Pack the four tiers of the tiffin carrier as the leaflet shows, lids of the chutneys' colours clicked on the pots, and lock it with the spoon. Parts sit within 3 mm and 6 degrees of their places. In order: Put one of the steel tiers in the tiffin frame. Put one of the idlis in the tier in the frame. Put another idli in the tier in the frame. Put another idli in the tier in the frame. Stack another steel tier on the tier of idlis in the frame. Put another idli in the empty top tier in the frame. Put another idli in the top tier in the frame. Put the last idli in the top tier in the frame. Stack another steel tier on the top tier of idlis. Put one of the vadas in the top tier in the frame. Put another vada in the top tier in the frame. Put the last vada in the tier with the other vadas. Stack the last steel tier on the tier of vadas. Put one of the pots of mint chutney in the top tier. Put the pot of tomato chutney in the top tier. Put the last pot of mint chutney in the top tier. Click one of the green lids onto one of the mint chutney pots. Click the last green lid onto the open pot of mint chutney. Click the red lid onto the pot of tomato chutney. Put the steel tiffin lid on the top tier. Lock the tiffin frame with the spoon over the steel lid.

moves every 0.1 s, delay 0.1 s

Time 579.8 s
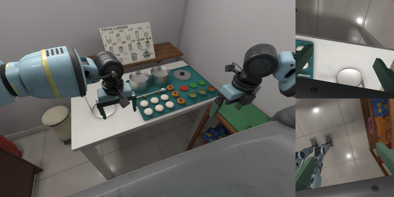C546 R575598328500600501595500531110e637545282 L472605332499600500405500468110e411538287 E481546

hold
R499499502e498478502 L496499498
R493498505e493452509 L490499494
R487497507e487448514 L485498492e485497493
R484497507 L483498492
R478493513 L474493488
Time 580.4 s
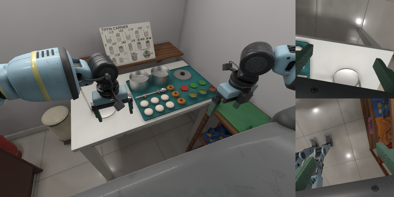C546 R571597330500600501595500531110e634530285 L468604329499600500405500468110e407538285 E481546

R469494519 L461498478
R460491522 L451494475
R460490520 L449492474
R470493516 L451493473
R482495511 L452492473
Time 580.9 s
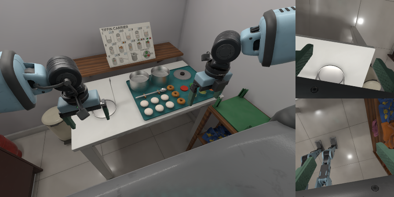C546 R554593340500600501595500532110e616510300 L445601318500600501405500468110e388536273 E481546

R492498505 L452493474e465495459
R497499502 L451493474e468495456
L451493474e471498454
L451493474e474501453
L451493474e478502452
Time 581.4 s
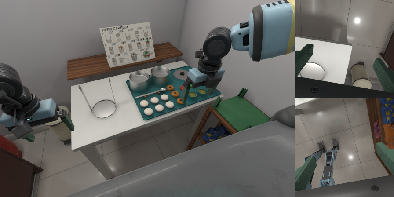C546 R550592343500600501595500532110e610507304 L419597304500600501405500468110e369534250 E481546

L451493474e481503451
L453492475
L456495476
L465495482
L476497488
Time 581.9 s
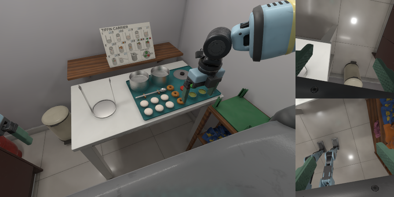C546 R550592342500600501595500532110e610508304 L394594291500600500405500468110e359536224 E481546

L487498494
L495499498
hold
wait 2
B502497499
B506493498
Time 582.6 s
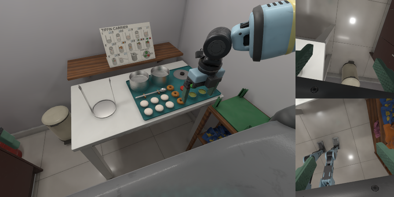C546 R550592342500600501595500532110e610507304 L389593289500600500405500468110e358537218 E481546

B511488496
B514483494
B518479493
B521475492
B523472491
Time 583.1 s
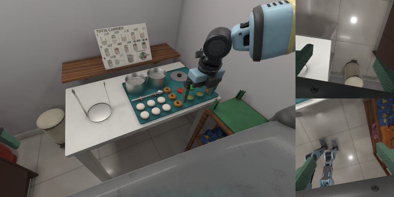C546 R550592342500600501595500532110e610507304 L389593289500600500405500468110e358537218 E481546

B525469490
B528467489
B530465488
B531463487
B531462487
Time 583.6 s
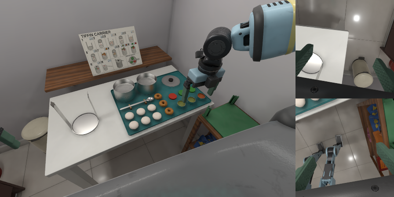C546 R550592343500600501595500532110e612507306 L389593289500600500405500468110e359537221 E481546

B531462487
B532462488
B532462488
B530464488
B528466488
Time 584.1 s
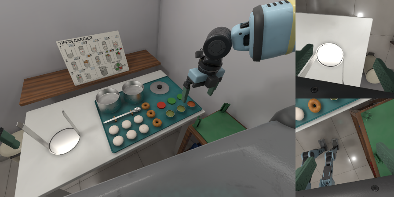C546 R550592342500600501595500532110e610507304 L389593289500600500405500468110e358537218 E481546

B526468489
B524471491
B521475492
B518479493
B515482494
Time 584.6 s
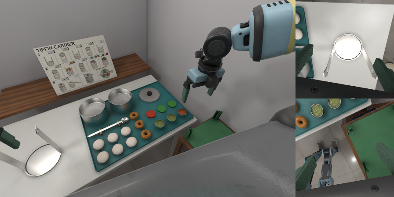C546 R550592342499600501595500532110e610507304 L389593288500600500405500468110e357537218 E481546

B512486495
B507491497
B503496499
L499500498
hold
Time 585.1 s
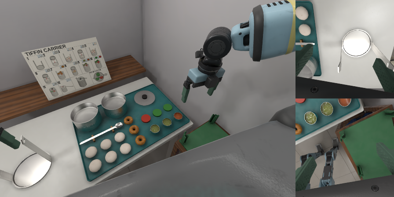C546 R550592342499600501595500532110e610507303 L389593288500600500405500468110e357537218 E481546

hold
hold
hold
R500505500499500500500 L500505500499500500500e498510501
R500515500498500499500e498508507 L500515500498500499500e496526505
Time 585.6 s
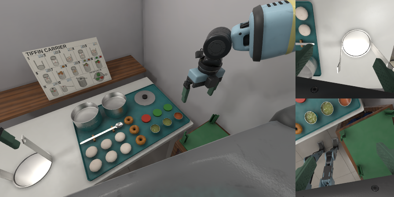C546 R550592342500600501595500532110e610507304 L389593288500600500405500468110e358537218 E481546

R500525500498500499500e498515511 L500525499e494539506
R500527500e501520510 L500528500499500500500e493543504
R500524500e503522507 L500525500e494540503
R500518500e505522504 L500519500e495534502
R500517500e504522503 L500517499501500500500e496531502
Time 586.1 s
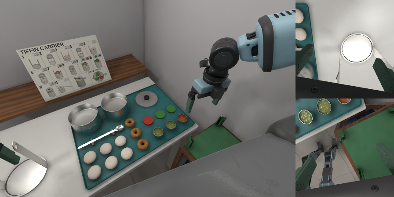C546 R553596332500600498595500532110e613507298 L392597278501600497405500468110e359547210 E481546

R499518500e504523502 L500518500e497532501
R499517500501500500500e505523500 L500517500501500500500e497532502
R500514500e505522498 L500514501e498532503
R501510500501500500500e505521496 L500510500501500501500e498532504
R500503500501500501500e503510495 L500503500e499522503
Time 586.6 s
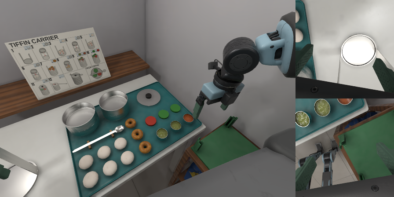C546 R557592322500600500595500532110e619506290 L395592269500600499405500468110e360551202 E481546

R500499500 L500499500501500500500e500509500
hold
hold
hold
R500501500 E501500
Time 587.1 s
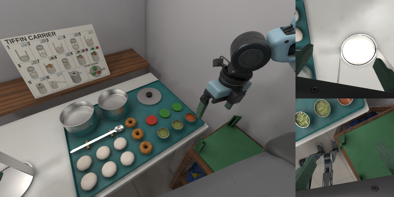C546 R557588321499600501595500532110e620504286 L396589267500600500405500468110e361552201 E481546

E517502
L500501500 E545504
E579508
E603510
E609511
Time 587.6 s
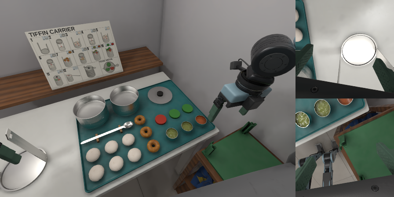C547 R570588311500600501599500517110e627504268 L403589282500600500402500483110e358552222 E490547

E593509
E561506
hold
hold
hold
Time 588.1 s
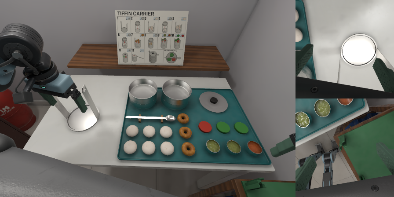C549 R598587274500600501596500473110e631503210 L434588319500600500404500526110e368551284 E515549

hold
hold
hold
R501486499 L511503510500495500460
R503470498 L522506520500489500460
R504459498 L532509528500484500460
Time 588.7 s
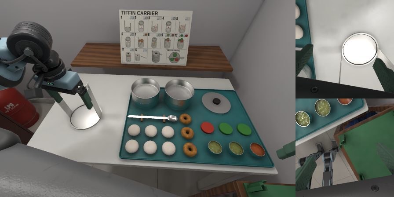C549 R599583273500600501596500472110e631503208 L438589323500600500403500523103e370553288 E516549

R504456497500500499500 L537510532500482500460e535510534
R503464497 L539510534500481500460e536500533
R502477498 L538510535500480500463e537497530
R502489499 L539510535500480500500e540502528
L539510535501481500500
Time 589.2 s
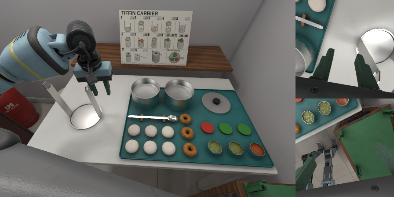C549 R600566271501600501596500472110e629499200 L456594338500600499400500492039e389557305 E516549

L539511535501481500500
L539511534501480500500
L537515532501481500500
L531518528501483500500
L520520519501486500500
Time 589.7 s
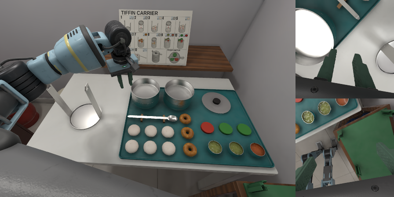C549 R600565271501600501596499472110e629499200 L478601358499600500411499455031e413559316 E516549

L509517509501491499500
L502511503501496499500
hold
hold
L500500500500500500500
L500502500
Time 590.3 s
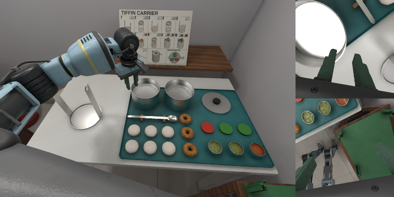C549 R600565271501600501596499472110e629499200 L482606361500600500417500445031e420562317 E516549

L500512500
L500523500
L500531499
L499532499
L499527500500499500500
